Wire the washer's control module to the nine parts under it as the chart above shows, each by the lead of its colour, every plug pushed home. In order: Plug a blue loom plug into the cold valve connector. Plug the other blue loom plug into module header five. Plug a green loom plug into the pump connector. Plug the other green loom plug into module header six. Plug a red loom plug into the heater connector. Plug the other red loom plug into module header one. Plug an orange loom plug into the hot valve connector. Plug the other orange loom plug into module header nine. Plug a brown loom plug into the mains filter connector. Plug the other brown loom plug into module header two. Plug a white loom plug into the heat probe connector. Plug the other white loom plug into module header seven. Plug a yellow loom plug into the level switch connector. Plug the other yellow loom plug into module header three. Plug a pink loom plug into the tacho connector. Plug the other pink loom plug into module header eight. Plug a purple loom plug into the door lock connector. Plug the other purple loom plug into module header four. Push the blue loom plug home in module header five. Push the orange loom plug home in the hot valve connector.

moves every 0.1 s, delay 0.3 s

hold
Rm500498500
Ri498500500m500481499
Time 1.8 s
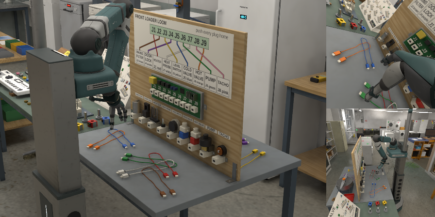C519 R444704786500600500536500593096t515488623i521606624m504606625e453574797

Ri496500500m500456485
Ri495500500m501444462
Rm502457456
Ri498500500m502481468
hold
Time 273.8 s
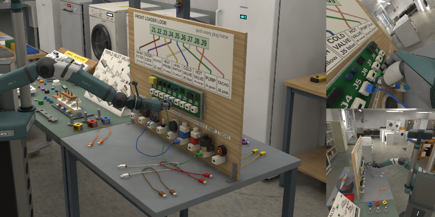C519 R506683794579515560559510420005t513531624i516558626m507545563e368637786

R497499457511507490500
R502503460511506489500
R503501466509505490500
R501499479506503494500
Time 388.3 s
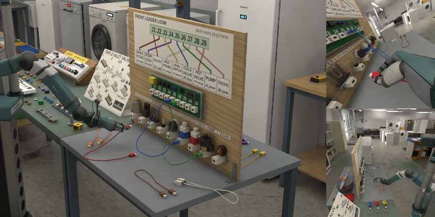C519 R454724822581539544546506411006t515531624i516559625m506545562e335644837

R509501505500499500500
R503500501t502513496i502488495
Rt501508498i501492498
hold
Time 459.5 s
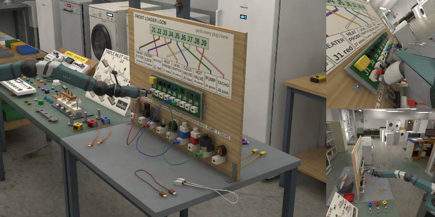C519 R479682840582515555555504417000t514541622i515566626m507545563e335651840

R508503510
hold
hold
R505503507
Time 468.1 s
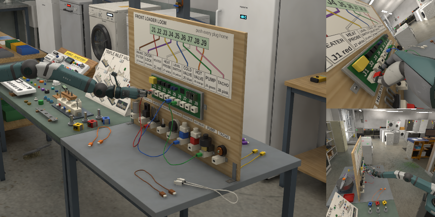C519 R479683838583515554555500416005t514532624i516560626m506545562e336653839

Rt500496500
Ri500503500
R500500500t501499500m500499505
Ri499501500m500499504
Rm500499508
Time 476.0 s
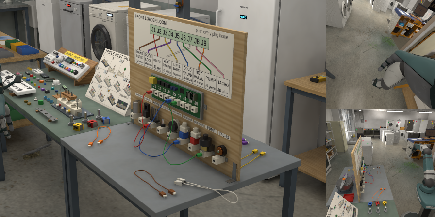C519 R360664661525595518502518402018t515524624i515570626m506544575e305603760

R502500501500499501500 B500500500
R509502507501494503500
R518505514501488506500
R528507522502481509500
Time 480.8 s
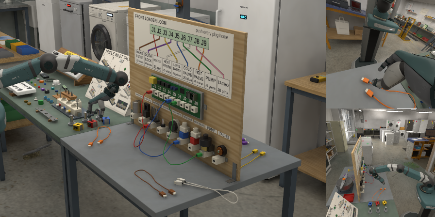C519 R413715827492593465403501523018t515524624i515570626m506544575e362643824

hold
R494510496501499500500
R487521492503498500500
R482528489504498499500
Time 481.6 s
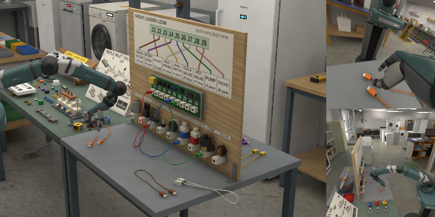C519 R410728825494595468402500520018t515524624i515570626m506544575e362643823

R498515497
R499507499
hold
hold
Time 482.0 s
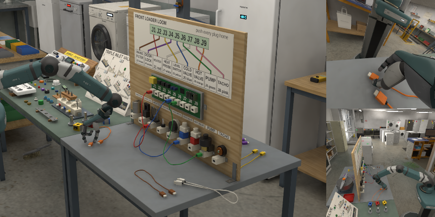C519 R406740821494596471402500519018t515524624i515570626m506544575e363645821

Rt500506500i500493500
hold
Ri500493499
Rt500505500i500493499
Ri500494500
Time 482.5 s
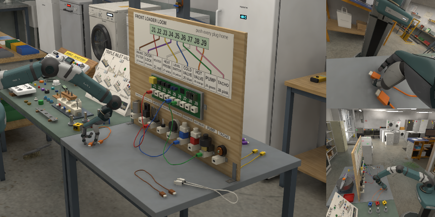C519 R405743821494596471402500519018t515524624i515570626m506544575e363646821

Rt500504500
Rt500503499i500497499m500500499
Rt501507498i501494497m500500497
Rt501510497i502491496
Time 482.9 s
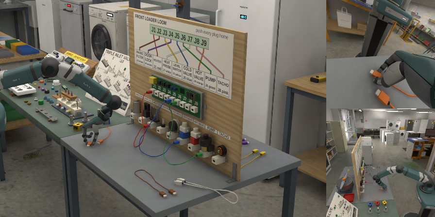C519 R405743821494596471402500519007t515530624i515561625m506544575e363646821

R501500499t501510497m500500497
R502500499t501511497i502490497m500500497
R502500500i501490497m501500497
R502500500m501500497
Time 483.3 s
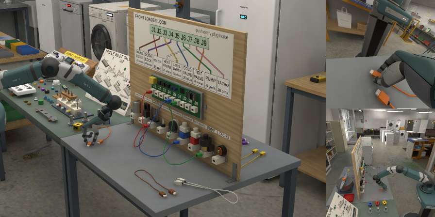C519 R405743821494596471402500519006t515531624i516560625m506544573e363646821

R502500500
R502500499m500500497
hold
hold
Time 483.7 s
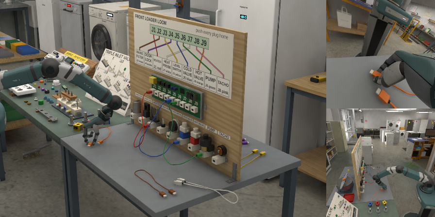C519 R406743821494596472402500519005t515532624i516560625m506544570e364647820

Rm500500497
hold
hold
R500493500t502515495i503485495m500501498
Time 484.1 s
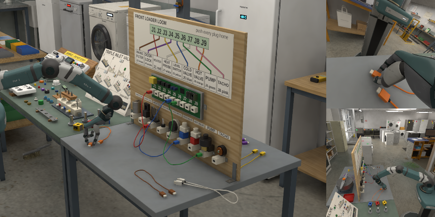C519 R407743820494596472402500519005t515532624i516560625m507544566e364647820

R500484500499501500500t502518494i503483494
R500469501499501499500
R500456503498502497500i503482493
R499446509494507492500i503482493
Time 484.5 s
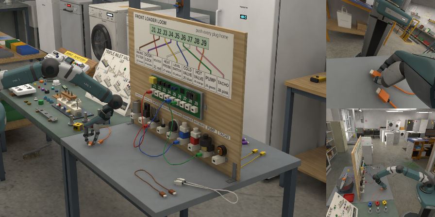C519 R407741820494596471402500520005t515532624i516560625m507545563e364646820

R499443515490513487500
R498446520488518484500
R499450521488521483500
R500452521490522483500
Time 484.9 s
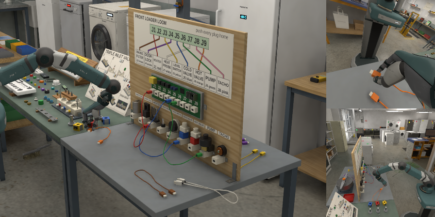C519 R407721823500594465404510527005t515532624i517560625m507545563e358634821

R500453520492522482500
R500453519494523482500
R500453519496525483500
R501454517498526484500
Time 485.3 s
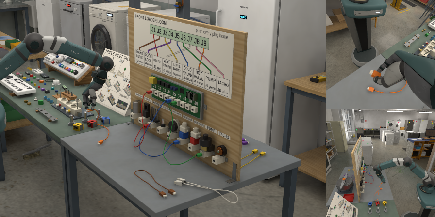C519 R407699832510585448423539550005t515532624i517560625m507545563e347617824

R502456516499525485500
R502459513501526485500t504518494
R502462511503527486500
R502466507504527487500
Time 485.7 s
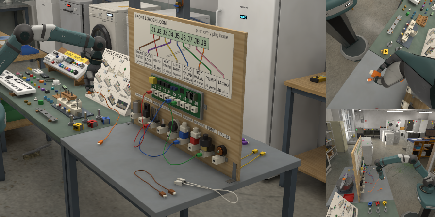C519 R407681839510580440454557568005t515532624i517560625m507545563e336607824

R503468505505527488500
R503471502506527488500
R503472501507527488500
R502473500508527489500
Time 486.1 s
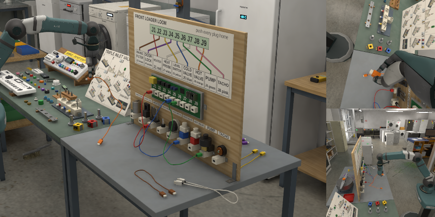C519 R408663844502580440502560580005t516532624i517560625m507545563e327600822

R503473500509526490500
R503473499510526490500
R502473499512526490500
R502472499513526490500
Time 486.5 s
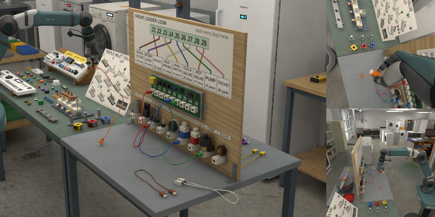C519 R409651845493587451544547577005t516532624i517560625m507545563e320596819

R502472499514525491500
R502473499515525491500
R502473498516524491500
R501473498516523492500
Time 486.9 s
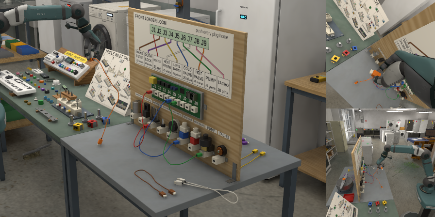C519 R410639846491595471577525559005t516532624i517560625m507545563e311592815

R500474498517523492500
R501474498519522492500
R500473498520521492500
R501474497521520492500
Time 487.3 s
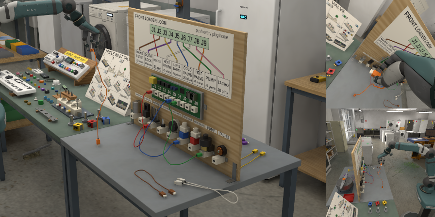C519 R411627846498600496595503531005t516532624i517560625m507545563e302589812

R502475497522520492500
R505477496522519493500
R509479494522518493500
R515481492523518493500
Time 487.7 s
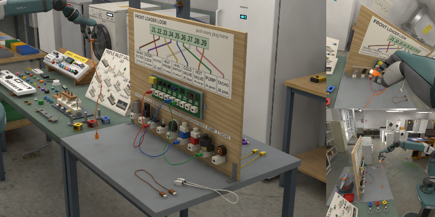C519 R412616847514596525599486498005t516532624i517560625m507545563e293587809

R519483489524517493500
R524486487524517492500
R528488485524516492500
R531489482525515491500
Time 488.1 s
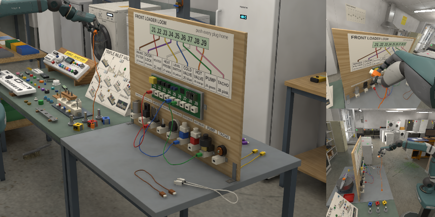C519 R417606845534580549592482465005t516532624i517560625m507545563e287587807

R533491480525514491500
R533491478526513491500
R533491478525512491500
R527493481521509492500
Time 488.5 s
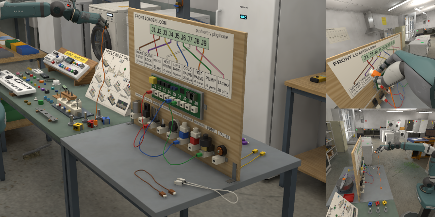C519 R430600839556553564579489440005t516532624i517560625m507545563e289587807

R520495485516506494500
R510497491509503496500
R503498496t504517494
hold
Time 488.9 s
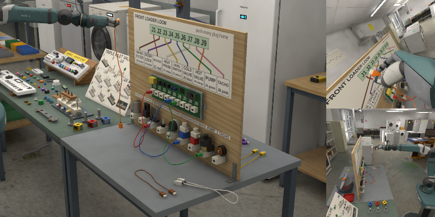C519 R443595831571523567568503427005t516532624i517560625m507545563e297588808

hold
hold
hold
R500500500500500500500
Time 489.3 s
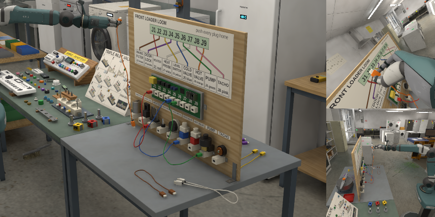C519 R445594829572518567567505426005t517532624i517560625m507545563e299588808

hold
hold
hold
hold
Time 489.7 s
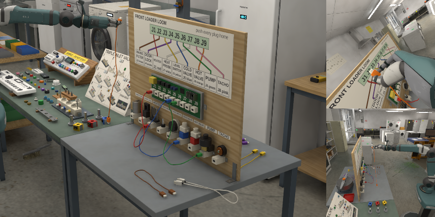C519 R445594829572518567567505426005t518533624i517560625m507545563e299588808

Rt501517495
hold
hold
hold
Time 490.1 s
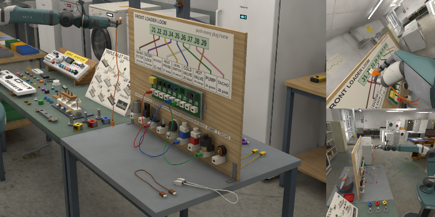C519 R445595829572518567567505426005t518533624i517560625m507545563e299588808

hold
hold
hold
hold
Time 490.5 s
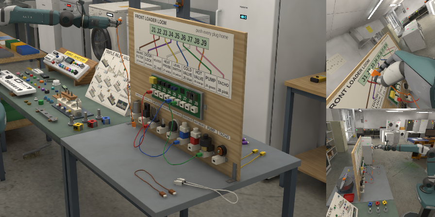C519 R445595829572518567567505426005t518532624i517560625m507545563e299588808

hold
hold
hold
hold
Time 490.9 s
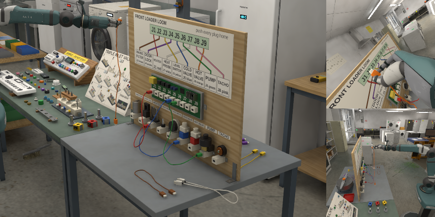C519 R445595829572518567567505426005t518532624i517560625m507545563e299588808

hold
hold
hold
Rt500517494
